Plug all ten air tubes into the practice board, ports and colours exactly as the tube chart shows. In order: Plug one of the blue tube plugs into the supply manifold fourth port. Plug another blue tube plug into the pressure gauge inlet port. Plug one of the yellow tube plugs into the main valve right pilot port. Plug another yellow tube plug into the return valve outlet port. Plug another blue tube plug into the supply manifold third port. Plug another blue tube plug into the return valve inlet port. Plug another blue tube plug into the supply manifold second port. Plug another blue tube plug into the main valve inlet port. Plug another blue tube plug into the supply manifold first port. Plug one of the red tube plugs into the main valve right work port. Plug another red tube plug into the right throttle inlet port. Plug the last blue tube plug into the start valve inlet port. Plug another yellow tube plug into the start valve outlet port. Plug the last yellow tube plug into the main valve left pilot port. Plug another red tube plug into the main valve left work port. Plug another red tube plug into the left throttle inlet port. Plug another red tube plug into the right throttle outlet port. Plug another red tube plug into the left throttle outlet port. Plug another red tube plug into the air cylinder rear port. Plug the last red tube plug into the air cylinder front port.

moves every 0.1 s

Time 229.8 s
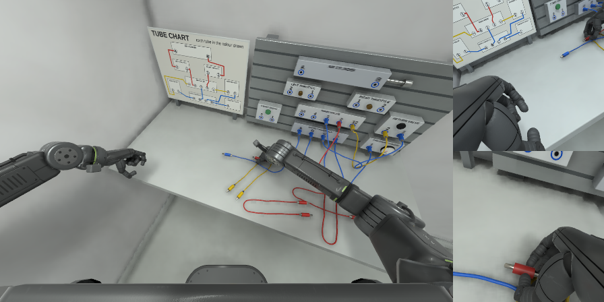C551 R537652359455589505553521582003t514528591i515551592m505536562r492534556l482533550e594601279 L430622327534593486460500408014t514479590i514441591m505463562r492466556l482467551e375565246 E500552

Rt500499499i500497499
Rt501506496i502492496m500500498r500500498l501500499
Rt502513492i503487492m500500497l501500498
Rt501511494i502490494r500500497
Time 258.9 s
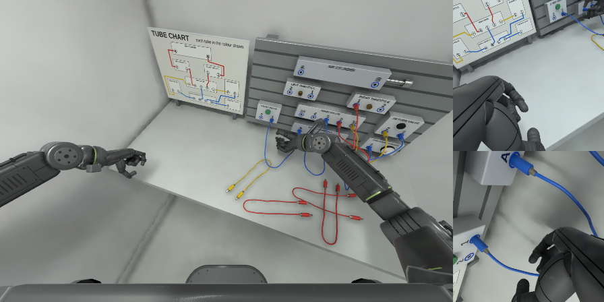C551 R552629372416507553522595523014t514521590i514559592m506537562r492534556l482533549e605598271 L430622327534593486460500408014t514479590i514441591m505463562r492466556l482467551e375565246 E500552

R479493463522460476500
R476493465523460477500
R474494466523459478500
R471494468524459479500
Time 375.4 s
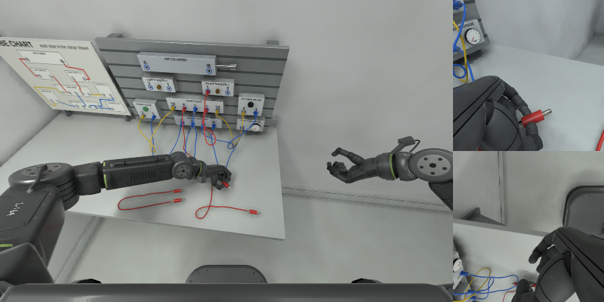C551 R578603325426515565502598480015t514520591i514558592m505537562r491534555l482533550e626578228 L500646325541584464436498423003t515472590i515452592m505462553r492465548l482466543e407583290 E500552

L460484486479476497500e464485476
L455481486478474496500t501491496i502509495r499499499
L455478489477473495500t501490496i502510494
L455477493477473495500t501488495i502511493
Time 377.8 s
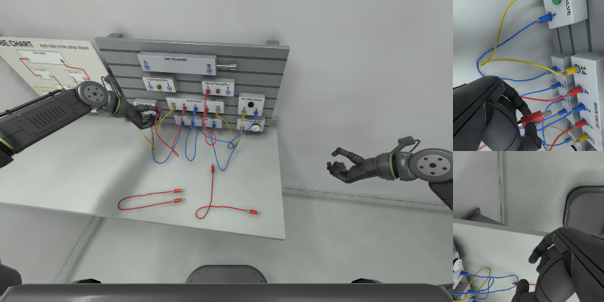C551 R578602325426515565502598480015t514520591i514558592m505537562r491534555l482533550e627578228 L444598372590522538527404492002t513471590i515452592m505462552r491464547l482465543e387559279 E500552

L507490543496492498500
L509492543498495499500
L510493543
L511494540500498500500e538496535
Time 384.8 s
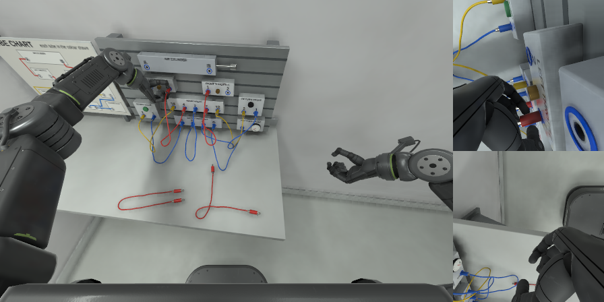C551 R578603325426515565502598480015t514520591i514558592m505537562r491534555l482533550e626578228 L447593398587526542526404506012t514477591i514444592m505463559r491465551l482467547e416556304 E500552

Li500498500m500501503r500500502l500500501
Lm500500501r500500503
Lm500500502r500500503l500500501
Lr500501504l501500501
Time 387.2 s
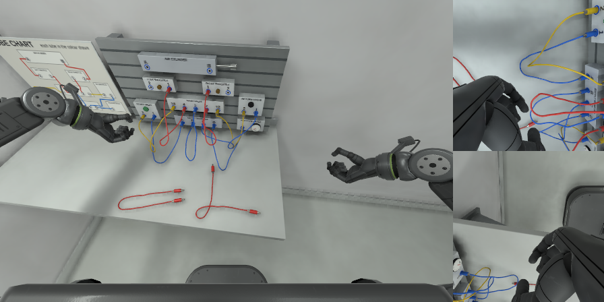C551 R578602326426515565502598480015t514520591i514558592m505537562r491534555l482533550e627578229 L429593350587526542526404506014t514479590i514442592m505463562r492466556l482467550e377554260 E500552

L500499499
hold
L500499498
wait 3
B500502499
B499509498
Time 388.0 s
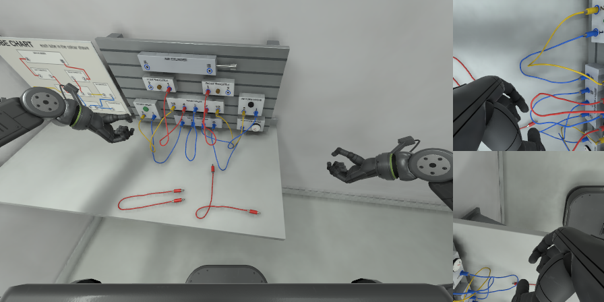C551 R578602326426515565502598480015t514520591i514558592m505537562r491534555l482533550e626578229 L429593350587526542526404506014t514479590i514442592m505463562r492466556l482467550e377554259 E500552

B499520496
B498532493
B497543490
B497551488
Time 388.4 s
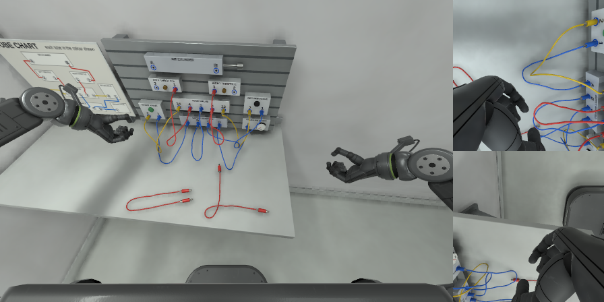C551 R577603325426515565502598480015t514520591i514558592m505537562r491534555l482533550e625578229 L428593350587526542526404506014t514479590i514442592m505463562r492466556l482467550e376554259 E500552

B497558487
B496563486
B496566485
B496567484
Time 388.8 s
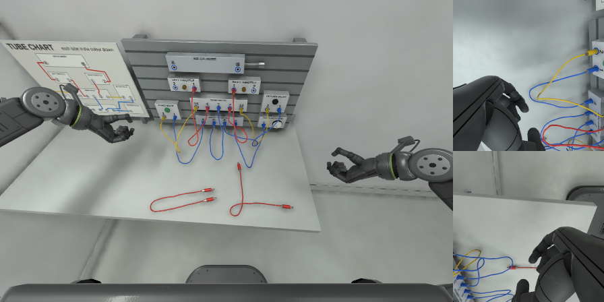C551 R578602326426515565502598480015t514520591i514558592m505537562r491534555l482533550e626578229 L429593350587526542526404506014t514479590i514442592m505463562r492466556l482467550e377554259 E500552

B496565485
B496561486
B497556487
B497549489
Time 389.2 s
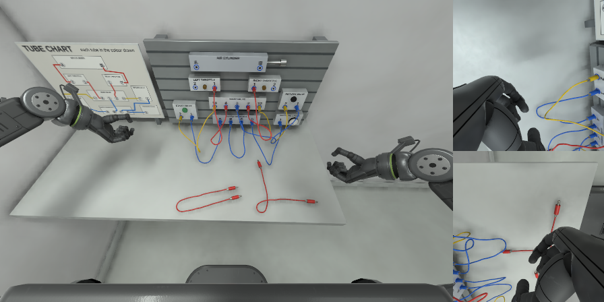C551 R578602326426515565502598480015t514520591i514558592m505537562r491534555l482533550e627578229 L429593350587525542526403506014t514479590i514442592m505463562r492466556l482467550e378554260 E500552

B498539491
B498528493
B499517496
hold
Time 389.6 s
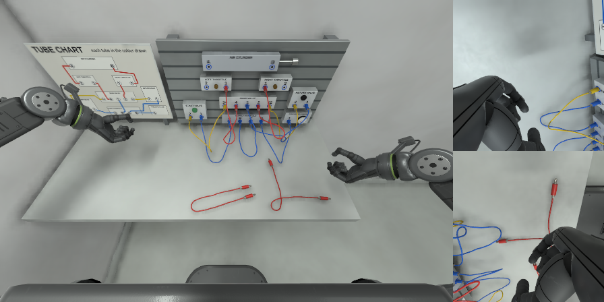C551 R578602326426515565502598480015t514520591i514558592m505537562r491534555l482533550e628578229 L430594350587525542525403506014t514479590i514442592m505463562r492466556l482467550e378554260 E500552

hold
hold
hold
hold
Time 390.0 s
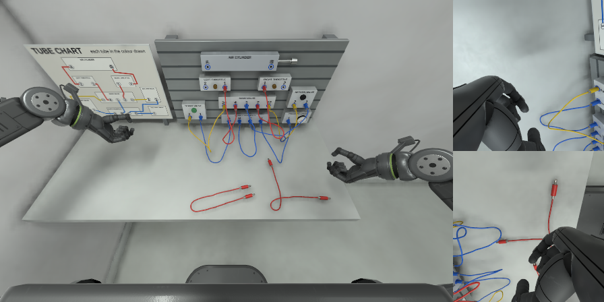C551 R578603326426515565502598480015t514520591i514558592m505537562r491534555l482533550e626578229 L429593350587526542526404506014t514479590i514442592m505463562r492466556l482467550e376554259 E500552

hold
hold
hold
R493509505501495490500
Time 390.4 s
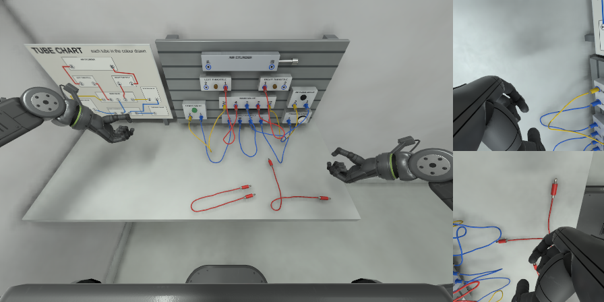C551 R578602326426515565502598480015t514520591i514558592m505537562r491534555l482533550e627578229 L429593350587526542526404506014t514479590i514442592m505463562r492466556l482467550e377554259 E500552

R485518511501491480500
R481525515502487473500e513460545
R483525515504485470500e503486543
R485523514506484470500e492518537
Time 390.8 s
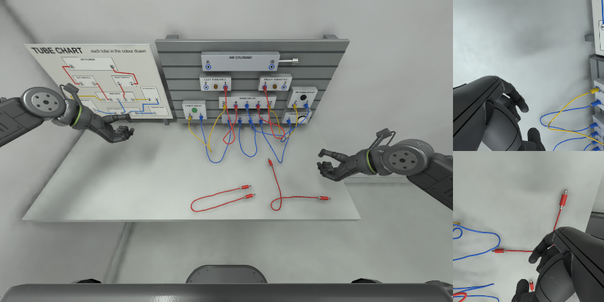C551 R572610329424532556528595484015t514520591i514558592m505537562r491534555l482533550e630569240 L429593350587526542526404506014t514479590i514442592m505463562r492466556l482467550e377554259 E500552

R484522514508482468500e486533535
R481523516511480466500e481539535
R480524517513479464500e479538534
R479525517516478464500e479532531
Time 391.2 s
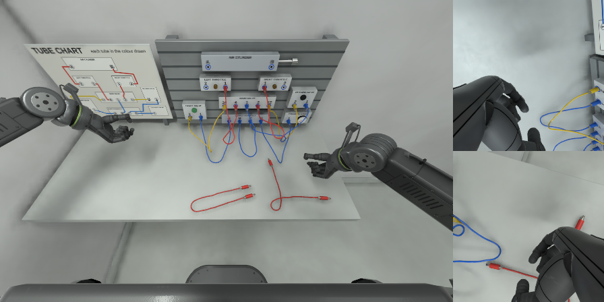C551 R567618334428554545561579504015t514520591i514558592m505537562r491534555l482533550e625580251 L429593350587526542526404506014t514479590i514442592m505463562r492466556l482467550e377554259 E500552

R480525516517477464500
R481525515519477465500
R482526514520477466500
R483528514521477467500
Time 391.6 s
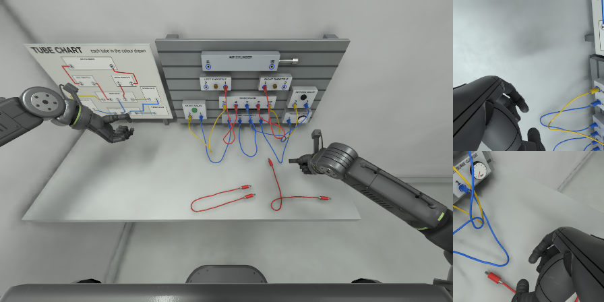C551 R562627339442571540581546535015t514520591i514558592m505537562r491534555l482533550e619588258 L429593350587526542526404506014t514479590i514442592m505463562r492466556l482467550e377554259 E500552

R484533515521477467500
R484537515522478468500
R488531511517483476500
R492519505510490486500
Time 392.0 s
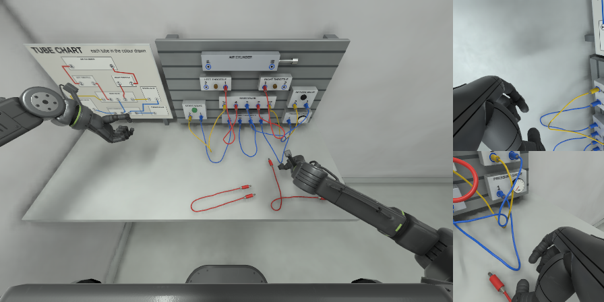C551 R557638345458579545579507561015t514520591i514558592m505537562r491534555l482533550e613596259 L429593350587526542526404506014t514479590i514442592m505463562r492466556l482467550e377554259 E500552

hold
hold
hold
hold
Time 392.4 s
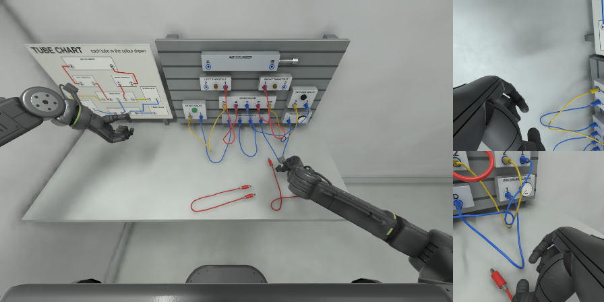C551 R556640345460579547577501564015t514520591i514558592m505537562r491534555l482533550e611598259 L429593350587526542526404506014t514479590i514442592m505463562r492466556l482467550e377554259 E500552

hold
R495509497501500500500t500502500i500498500e496503501
R489518495t500503499i500498499m500500499
R486526496t500501500i500499500m500499500
R487528499t500502499i500498499m500500499r500500499l500500499
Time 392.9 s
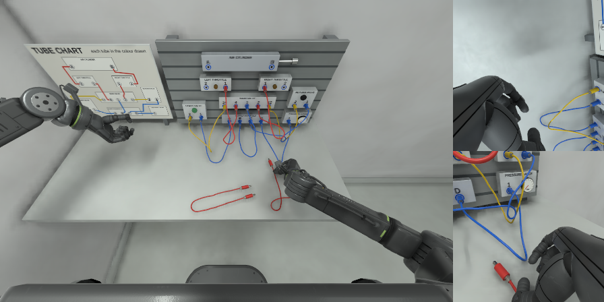C551 R554645344460579547577500564012t514522590i514557591m505537562r491534555l482533550e609600259 L429593350587526542526404506014t514479590i514442592m505463562r492466556l482467550e377554259 E500552

R490525504t500502499i500497499m500500497r500500497l501500498
R493518508t500499500i500500501m500500501r501500500l501500500
R496511511i500501501m500500502r500500501l500500501
R497505512m500500502
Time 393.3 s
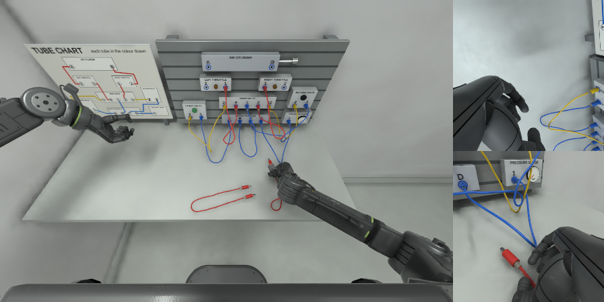C551 R551652347460579547577500564011t514522590i514556592m505536562r492534555l482533549e605604260 L429593350587526542526404506014t514479590i514442592m505463562r492466556l482467550e377554259 E500552

R498502513
R498501513
R498501514
R498501514
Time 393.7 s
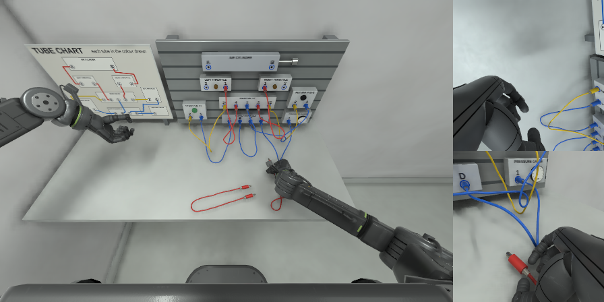C551 R550652351461579547577500564012t514522590i514556592m505536562r491534555l482533550e602605263 L429593350587526542526404506014t514479590i514442592m505463562r492466556l482467550e377554260 E500552

R499501510l501500501
hold
hold
hold
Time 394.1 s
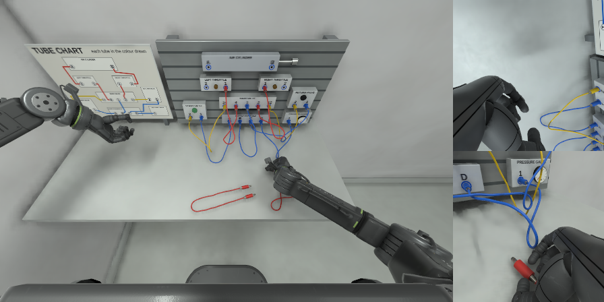C551 R550652354461579547577500564012t514522590i514556592m505536562r491534555l483533550e601606265 L429593350587526542526404506014t514479590i514442592m505463562r492466556l482467550e377554260 E500552

hold
hold
hold
hold
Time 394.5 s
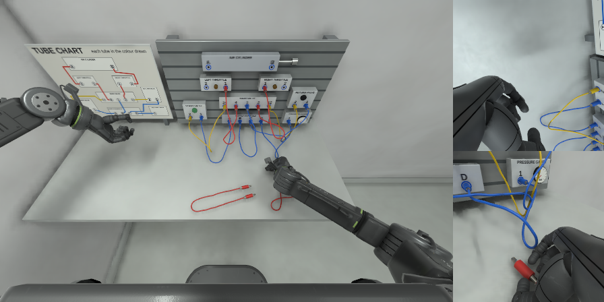C551 R550652354461579547577500564012t514522590i514557592m505536562r491534555l483533550e601606265 L429593350587526542526404506014t514479590i514442592m505463562r492466556l482467550e377554260 E500552

hold
Rl500501500
R500502500
R499502501
R498503502
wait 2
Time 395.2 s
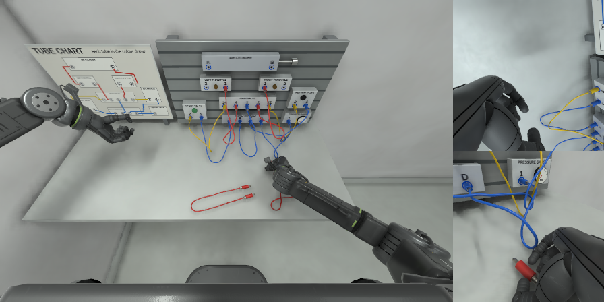C551 R549652354461579547577500564012t514522590i514557592m505536562r491534555l482533550e600606265 L429593350587526542526404506014t514479590i514442592m505463562r492466556l482467550e377554260 E500552

hold
Rt500504500i500496500
Rt500505500i500495500
Ri500495500
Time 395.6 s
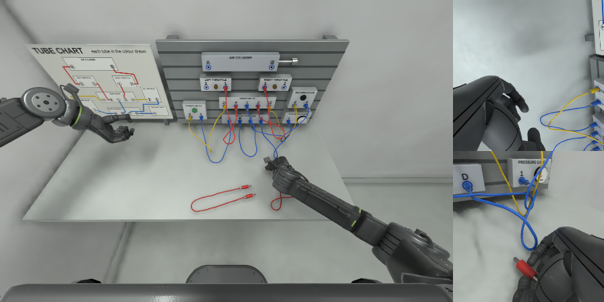C551 R549652354461579547577499564007t514525590i515553592m505536562r491534555l482533550e600606266 L429593350587526542526404506014t514479590i514442592m505463562r492466556l482467550e377554260 E500552

Ri501495500l500499500
Ri501495500
Rt501501499i501496498
Rt502508496i502490494m500500498r500500498l500501498
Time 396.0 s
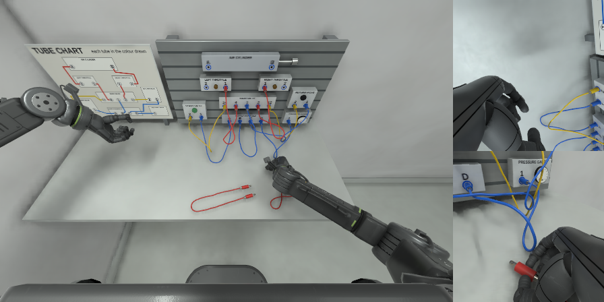C551 R549653354461579547577500564004t514526590i516549592m505536562r491534555l482532550e600606265 L429593350587526542526404506014t514479590i514442592m505463562r492466556l482467550e377554260 E500552

Rt502515493i503486491m500500497l501500498
Rt502515493r500500498l501500498
Ri503487492m500500497r500500498l501500498
Rr500500498
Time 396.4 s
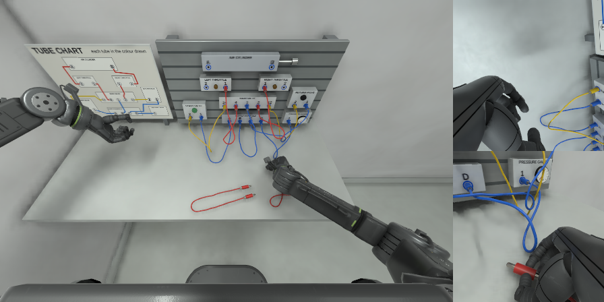C551 R549653354461579547576500564002t514528590i515548591m505537558r492534553l483533547e600606265 L429593350587526542526404506014t514479590i514442592m505463562r492466556l482467550e377554260 E500552

Ri503486492m500500497r500500498l500500498
R500501498t502515493r500500498l500500498
R500497497e503497501
R501491494i503485491m500500498r500500498l500500498
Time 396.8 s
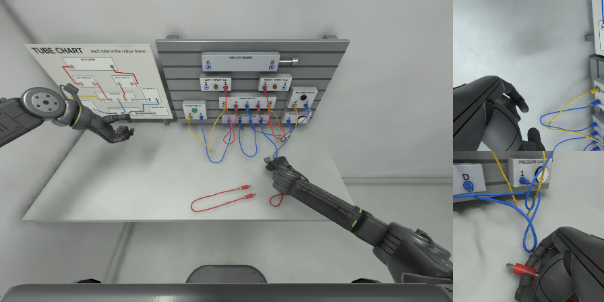C551 R549652354460579547576500564002t514528590i515548592m505537556r492534550l483533545e600606265 L429593350587526542526404506014t514479590i514442592m505463562r492466556l482467550e377554259 E500552

R503484488m500500498r500500498
R504481484t502511495i502489494m500500498r500501498l500501498
R503485487t501508497i501492496m500501498r500501498
Rt502510496i501490494
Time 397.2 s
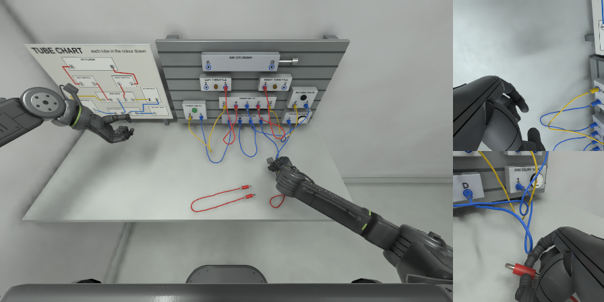C551 R550647350460579547577500564002t514528590i516548592m505537553r492535548l482534543e604603263 L429593350587526542526404506014t514479590i514442592m505463562r492466556l482467550e377554259 E500552

Ri501489493r500501499l500501500
R501499499t502508497i502492496l500501500
hold
Rr499501499
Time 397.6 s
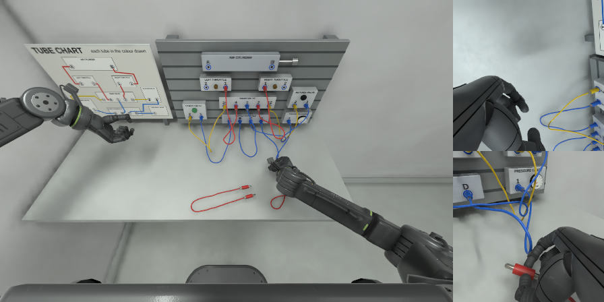C551 R550647350460579547577500564002t514528591i517547593m505538553r492535547l482535543e604603263 L429593350587526542526404506014t514479590i514442592m505463562r492466556l482467550e377554259 E500552

R502498497500500502500i500491495
R508492490499502511500
R515483481499503522500
R519474477498505530500
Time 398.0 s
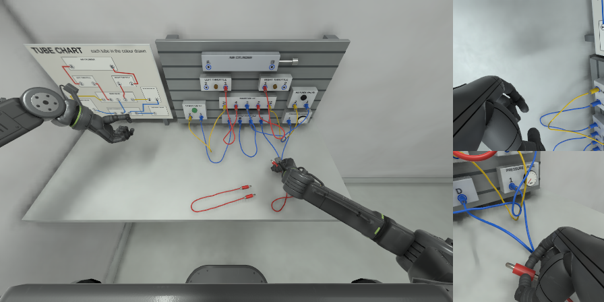C551 R552644346451573548577511562002t514528591i515547593m505538553r491536547l482535543e608601260 L429594350587526542526404506014t514479590i514442592m505463562r492466556l482467550e377554259 E500552

R521467478496506534500t501509496e539464474
R520462484494506535500t501511495i502489494e537458480
R520459491493506535500t502512494i503488493
R518455499491506535500t502514493i502487491
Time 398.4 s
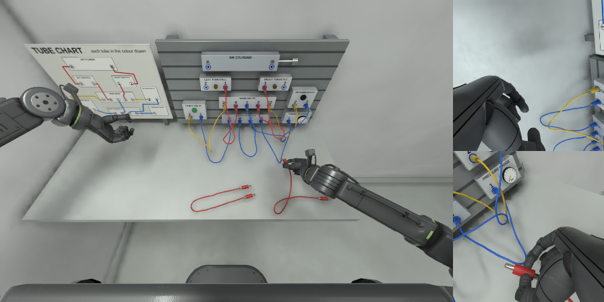C551 R558631342430553548571544555002t514528591i516547593m505538553r491536547l482535543e620589253 L429593350587526542526404506014t514479590i514442592m505463562r492466556l482467550e377554259 E500552

R517452506490506535500t503515492i502486490
R515450514488507534500t503517491i504484489
R513450521487507533500
R510451529485507533500
